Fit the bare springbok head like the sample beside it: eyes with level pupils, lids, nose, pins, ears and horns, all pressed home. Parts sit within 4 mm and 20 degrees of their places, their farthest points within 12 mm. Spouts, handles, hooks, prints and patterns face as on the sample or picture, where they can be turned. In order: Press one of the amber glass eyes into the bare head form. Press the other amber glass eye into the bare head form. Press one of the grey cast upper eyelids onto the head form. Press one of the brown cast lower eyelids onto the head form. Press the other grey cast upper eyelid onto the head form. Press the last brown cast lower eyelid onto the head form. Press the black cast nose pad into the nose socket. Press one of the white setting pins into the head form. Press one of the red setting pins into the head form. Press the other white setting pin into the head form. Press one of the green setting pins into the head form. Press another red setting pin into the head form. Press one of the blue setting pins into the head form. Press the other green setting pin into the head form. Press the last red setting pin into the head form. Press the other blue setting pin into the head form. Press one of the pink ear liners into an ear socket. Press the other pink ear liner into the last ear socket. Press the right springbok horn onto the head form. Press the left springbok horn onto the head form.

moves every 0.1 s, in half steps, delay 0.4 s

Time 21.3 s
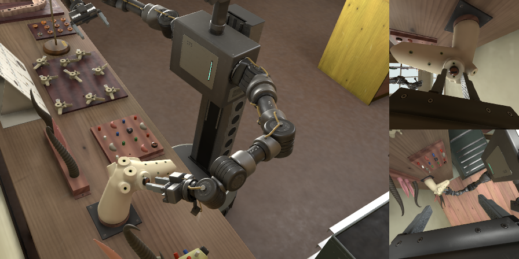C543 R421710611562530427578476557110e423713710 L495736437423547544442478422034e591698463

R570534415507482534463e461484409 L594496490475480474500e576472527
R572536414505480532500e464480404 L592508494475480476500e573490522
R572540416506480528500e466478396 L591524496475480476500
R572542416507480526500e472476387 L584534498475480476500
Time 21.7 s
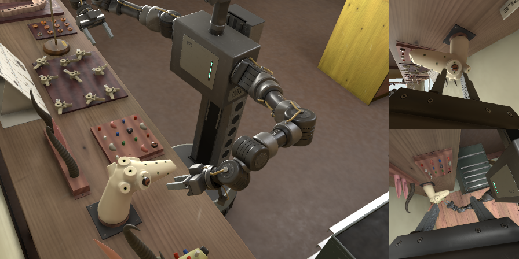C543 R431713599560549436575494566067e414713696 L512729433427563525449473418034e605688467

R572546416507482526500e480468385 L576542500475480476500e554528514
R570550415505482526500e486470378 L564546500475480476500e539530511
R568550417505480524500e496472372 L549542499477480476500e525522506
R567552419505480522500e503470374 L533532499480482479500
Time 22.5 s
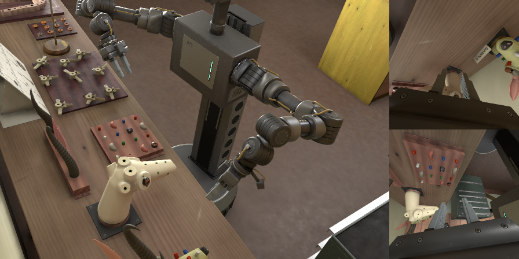C543 R459730565550575456553513584037e404703653 L542740432450585481461459417034e629690474

R562566426508478520500e552478376
R559570429508476520500
R559576429509474523500
R556580432510474521500e581494383
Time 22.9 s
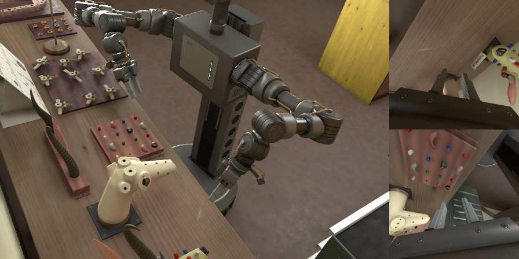C543 R472743549544584468538515591037e409698626 L544741431457586472463455418034e629690474

R553582436512470521500e592486389
R545578446512470521500e596490400
R536572459514468520500
R523558472513472517500
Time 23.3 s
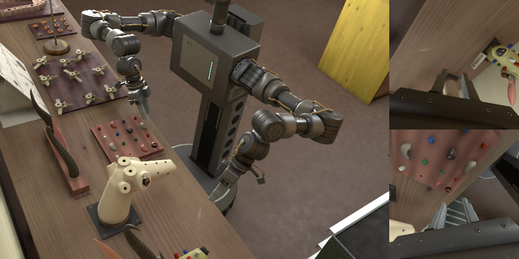C543 R484757535536591480520513597037e421695601 L544741432457586472463455418034e629690474

R512542484510478512500
R504526493507486508500
R500512498503492505500
R500504500
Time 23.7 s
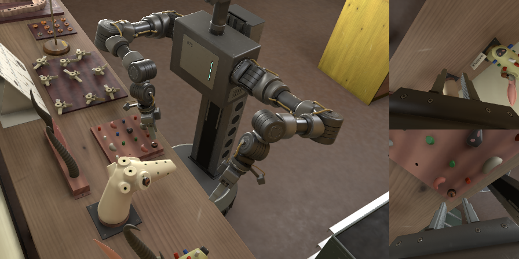C543 R493772525526597496497505600037e439694581 L544742431457586473463455418034e629690474

hold
hold
R500510502
R500520502
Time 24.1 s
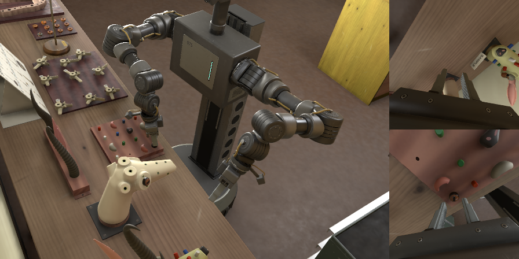C543 R494777524520598502488501599037e448695574 L544741432457586473463455418034e629690474

R498528502
R498528502502500500500
R500522502
R500512500
R500506500
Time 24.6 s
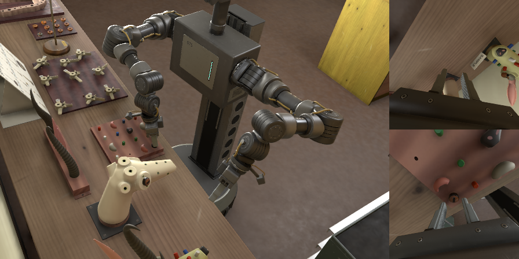C543 R494778524520598502488501599037e448696573 L544741432457586473463455418034e629690474

hold
hold
R500500502500500500463
hold
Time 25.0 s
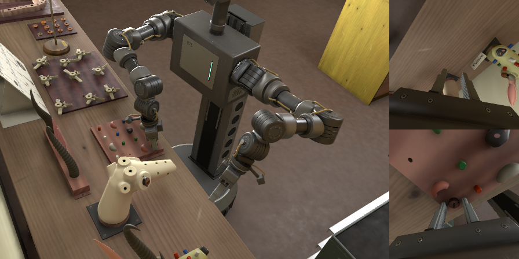C543 R494783524520598503488500599037e448699573 L544742431457586473463455418034e629690474

hold
R500500500
R500498500
R500490500
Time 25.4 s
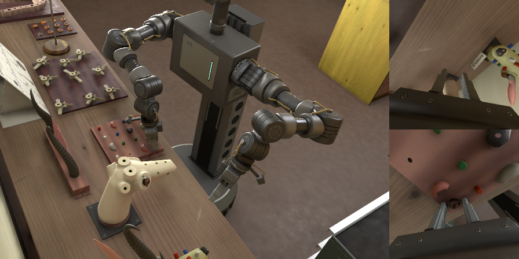C543 R493783524520598503488500599037e448699573 L544742432457586473463455418034e629690474

R500478500
R500462500498500500500
R500446500494498499500
R495430493482496496500
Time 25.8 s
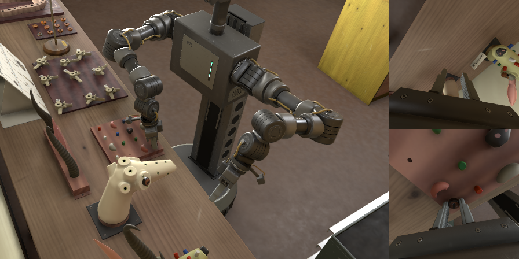C543 R493783524520598503488500599025e448699573 L544742432457586473463455418034e629690474

R491418484471492494500
R484408472465492492500
R480402461461490493500
R476400450460492495500e468456544
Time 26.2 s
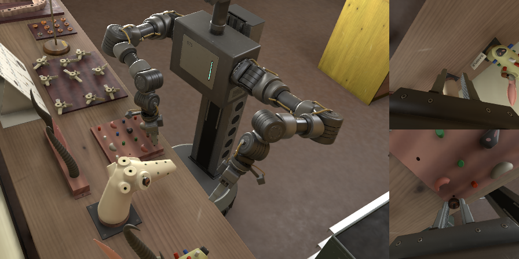C543 R493775524521598500487503599025e447695574 L544742431457586473463455418034e629690474

R472404441462492496500e475460540
R468412433462492498500
R465422429462492498500
R464434422459494499500
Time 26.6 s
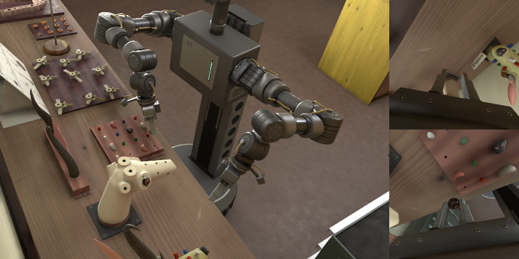C543 R491759519525595481482524596025e439687583 L544741432457586473463455418034e629690474

R465448418459494499500
R467464417459494501500
R470478415461496502500
R474492414460496504500
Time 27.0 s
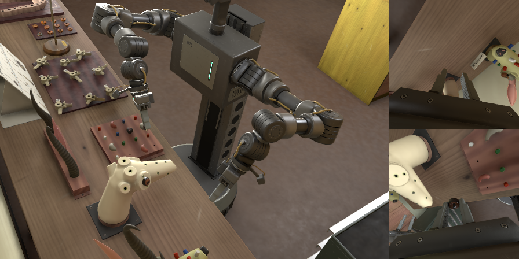C543 R484740504529585456477551583025e435681589 L544742432457586473463455418034e629690474

R477502417460496504500
R484512423460498504500
R488518432462498504500
R496520446471500504500
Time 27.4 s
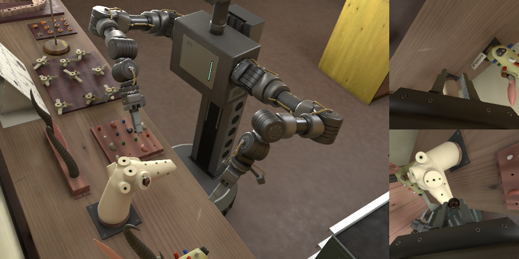C543 R478733488530571436474571566025e432685590 L544741432457586473463455418034e629690474

R500516463479500502500
R504510480487500501500
R502506490492500500500
hold
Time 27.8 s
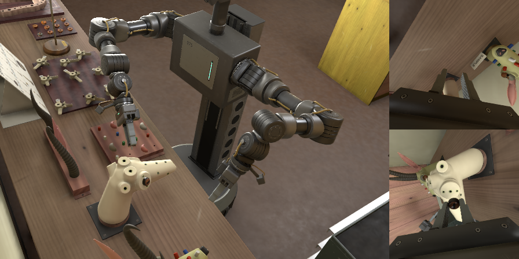C543 R474735473530553421471584545025e432696587 L544742432457586473463455418034e629690474

R500502500
hold
hold
hold
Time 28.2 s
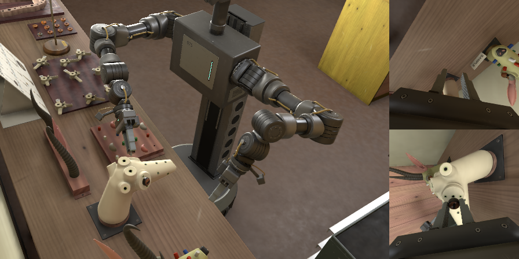C543 R475737469530547417470587538025e432702586 L544741432457586473463455418034e629690474

R501504494
R501506486500498502500
R502508482
R503506484e513496488
R503506484
R501508484
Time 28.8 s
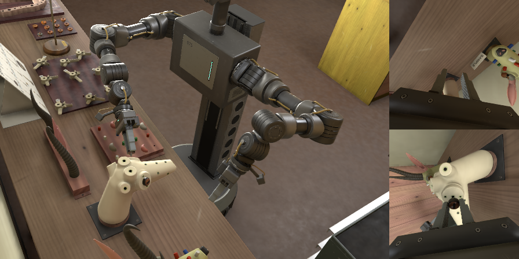C543 R475737469530546417470588538025e432702585 L544741432457586473463455418034e629690474

R500512482502502500500
R500514482
R498516481
R499520477502502500500
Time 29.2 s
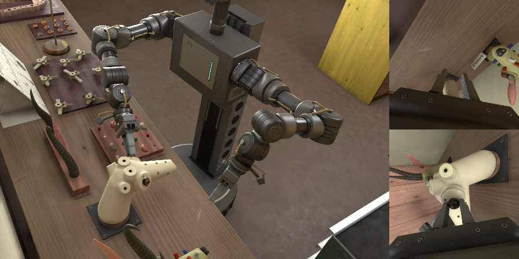C543 R475738465530546417469587538025e435702583 L544741432457586473463455418034e629690474

R497520477
L498508489
hold
hold
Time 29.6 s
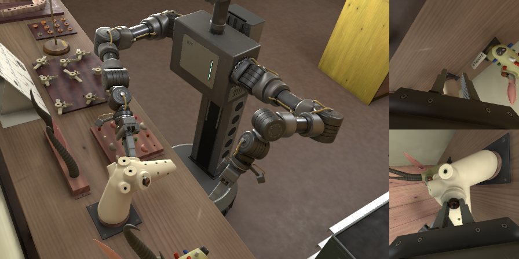C543 R475739463530547417469587538025e437703581 L544741433457586472463455419034e629690474

hold
R498510489
R500502500500500500500
R502500502
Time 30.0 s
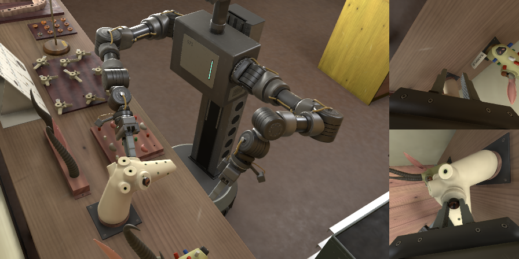C543 R475739463530547417470587538025e437703580 L544741433457586472463455419034e629690474

R502500502
hold
R500500502 L498498502
L498500500
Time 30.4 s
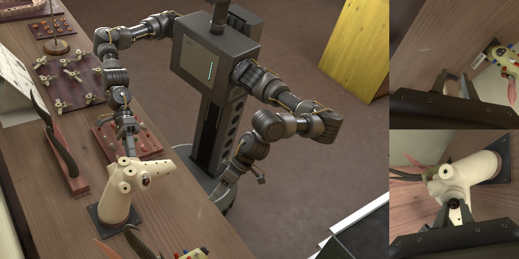C543 R475739463530546417470587538025e436703581 L544742431457586473463456418034e629690474

R499500504500498500510
R499500504500498500509
R502498502 L502500502
L502500500
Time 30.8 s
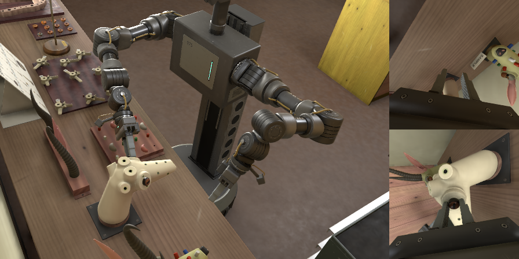C543 R475739463530546417470587538025e436703581 L544741431457586473463455418034e629690474

R501496504
R497494514
R494488529505500503500
R492482545513500505500
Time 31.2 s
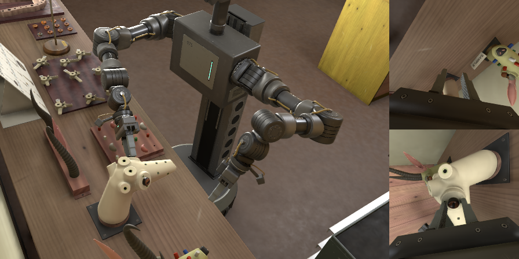C543 R475739464530546417469587538034e436703582 L544741432457586473463455418034e629690474

R489482559521500509518
R484494570530500513500
R477508577536498514500
R468520579538498514500
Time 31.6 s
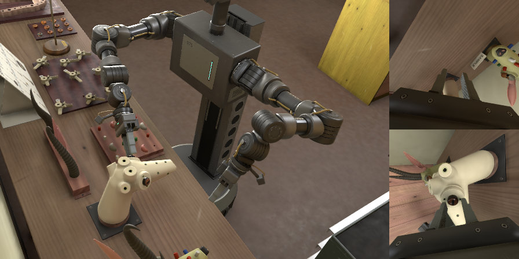C543 R475738468530549418468586540034e434702583 L544742431457586473463456418034e629690474

R464532580538498514500e500450518
R460544581538498514500e503456515
R458552579540498515500e507468508
R457560574540498515500
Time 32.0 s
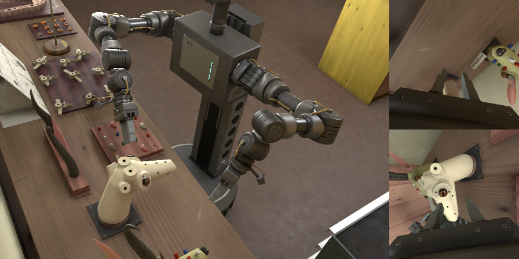C543 R471737481525566429462574555052e432691588 L544741431457586473463455418034e629690474

R460566569538498514500
R461574565537498516500
R462576559537498516500
R466576552538498514500
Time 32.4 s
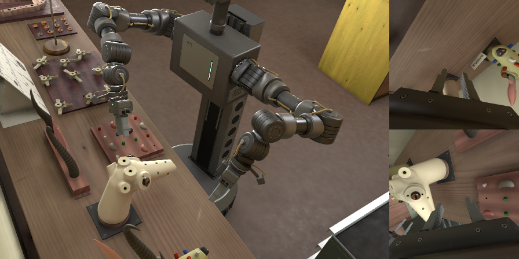C543 R463746497518584449454553571052e432683592 L544741431457586473463455418034e629690474

R474578545538498513500
R480576535536498512500
R487564524530498513500
R491548512525498510500
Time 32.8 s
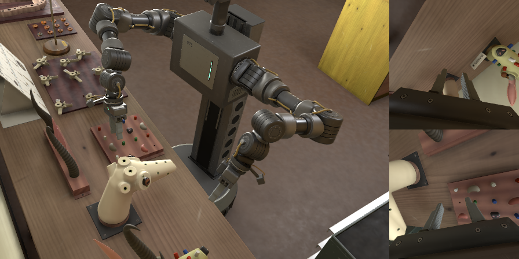C543 R456760509510595471449529581052e434683589 L544741431457586473463455418034e629690474

R497530505515500507500
R499518504509500504500
R500508502
hold
